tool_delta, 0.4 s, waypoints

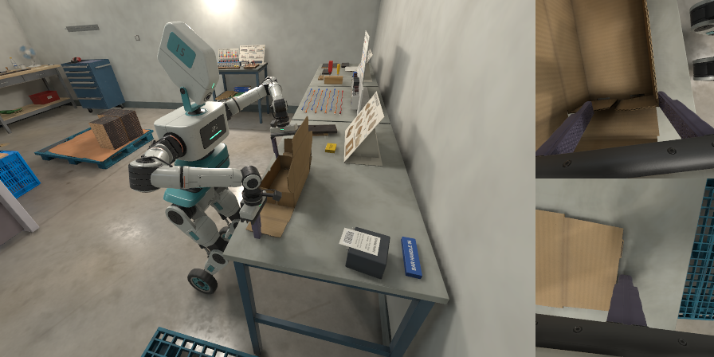R -81 687 635, 0 100 0, -34 0 -94, 0. L 69 621 1086, 14 97 -19, -92 20 34, 111. Base. Camera 699, -4 57 82, 100 6 0

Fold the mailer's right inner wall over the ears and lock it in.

R502488500500500500501 L493511522488499498499
